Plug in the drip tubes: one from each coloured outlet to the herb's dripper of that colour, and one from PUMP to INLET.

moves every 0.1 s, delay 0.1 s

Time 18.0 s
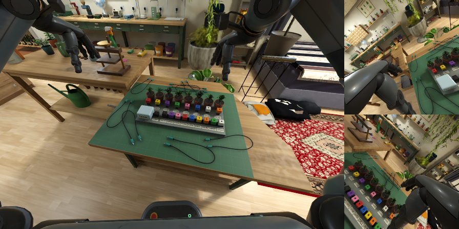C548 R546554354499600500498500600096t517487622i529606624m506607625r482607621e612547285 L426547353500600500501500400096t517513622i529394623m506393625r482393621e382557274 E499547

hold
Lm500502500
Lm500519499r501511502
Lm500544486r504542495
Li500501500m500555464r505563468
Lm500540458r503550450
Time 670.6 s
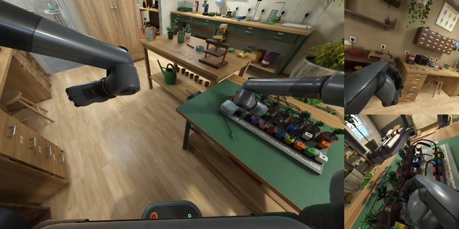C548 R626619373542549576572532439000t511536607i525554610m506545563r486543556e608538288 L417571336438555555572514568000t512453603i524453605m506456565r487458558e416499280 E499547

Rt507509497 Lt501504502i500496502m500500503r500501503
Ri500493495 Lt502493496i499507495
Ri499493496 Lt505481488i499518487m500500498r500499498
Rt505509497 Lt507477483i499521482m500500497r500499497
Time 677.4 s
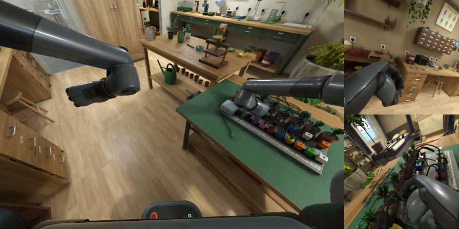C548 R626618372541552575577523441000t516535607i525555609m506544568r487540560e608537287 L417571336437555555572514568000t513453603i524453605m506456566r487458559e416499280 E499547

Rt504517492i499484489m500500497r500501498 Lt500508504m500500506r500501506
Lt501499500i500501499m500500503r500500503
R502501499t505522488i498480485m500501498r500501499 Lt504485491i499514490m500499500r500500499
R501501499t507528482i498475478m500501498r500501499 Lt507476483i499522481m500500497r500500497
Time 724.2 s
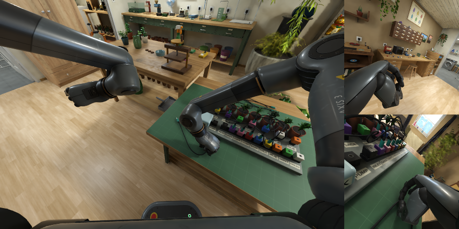C548 R543636314500600500588501453000t518537607i524551609m506545563r486543557e579529305 L417570336437555555572514568000t514448599i524460599m506456567r487458560e416499280 E499547

R502500499500490500500 Lt501513508i501486510
R502500498500491500500 Lt500514509m500501502r500501502
R503500498500490500500e496494499 Lt500513507i501487508m500501505r500502505
R503500498500487500500 Lt501509504i501492504m500500506r500502506
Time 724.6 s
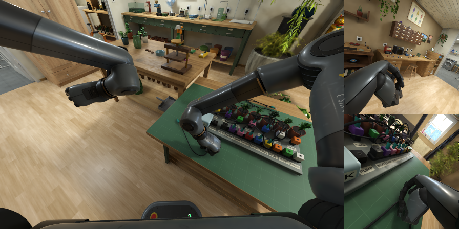C548 R544636313500600500594500467000t518537608i524551609m506545563r486543557e578527305 L417570336437555555572514568000t513457606i524449607m506457568r487459560e415499280 E499547

R502500499500488500500 Lt501501500i500499500m500499498r500499498
R502500499500491500500 Lt503488493i499511492m500500498r500499498
R502500499500494500500 Lt506478485i499520484m500500497r500499498
Lt507477482i499521481m500500498r500500498
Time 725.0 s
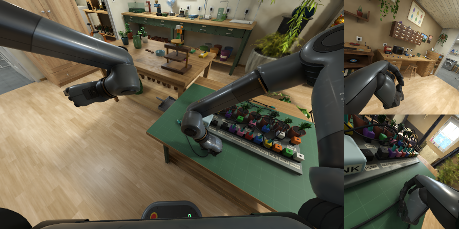C548 R545636312499600500598501481000t518537607i524551609m506545563r486543557e578525305 L417570336437555555572514568000t513454603i524452604m506456568r487458560e415499280 E499547

Lt506484489i499515488m500500497
Lt500513508i501487510m500500497r500499498
Lt500514509i501485511m500500502r500500502
Lt500513507m500500506r500501505
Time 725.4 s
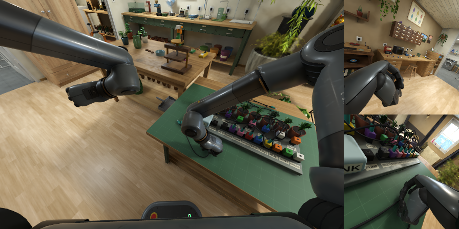C548 R545636312499600500598501482000t518537607i524551609m506545563r486543557e578525305 L417570336437555555572514568000t513450602i524456603m506456565r487458558e415499280 E499547

Lt501508503i501493503m500500507r500502506
Lt501501500i500500499m500500498r500499498
Rt501510495i499492494m500500501 Lt503486492i499513491m500500497r500500497
Rt500498499i500505498m500499505r500498504 Lt506477484i499521483m500500497r500500497
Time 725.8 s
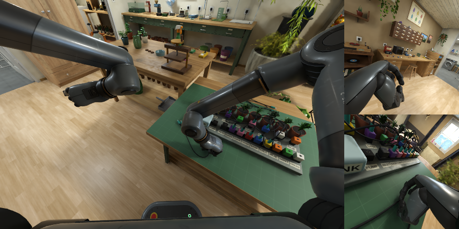C548 R545636312499600500598501482000t518537608i524551609m506545563r486543557e578525305 L417570336437555555572514568000t514457605i524450606m506456568r487458560e415499280 E499547

Rt500485501i502520500m500499510r500499505 Lt506478484i499519484m500500497r500499497
Rt500480501i502525500m500500508r500497507 Lt505487491i499511491r500499497
Rt500484500i502520501m500500506r500498507 Lt500514508i501486510m500500499r500499499
Rt500491500i501509500m500500503r500499505 Lt500514509i501485510m500501503r500501504
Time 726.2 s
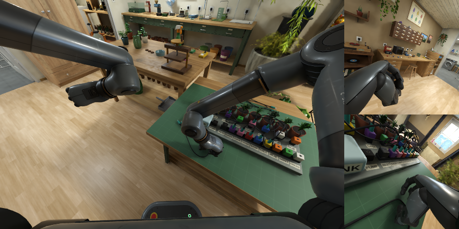C548 R545636312499600500598501482023t517520608i526574609m506544573r487540564e578525305 L417570336437555555572514568000t513449600i524458601m506456565r487458557e415499280 E499547

Rt500496500 Lt500513507m500501506r500501506
Lt501504501i500497501m500500504r500501504
Lt502495497i499505497m500499499r500500499
Lt505483490i499516489
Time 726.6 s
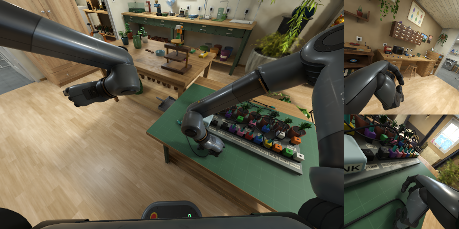C548 R545636312499600500598501482027t517516608i527577609m506544575r487540567e578525305 L417570336437555555572514568000t513458605i524449606m506456570r487459562e415499280 E499547

R499500500 Lt507477483i499520482m500500497
Lt506482488i499516487m500500497r500499497
R498500500 Lt501511507i501489508m500500497
R497500499 Lt500514508i501486510m500501500r500499500
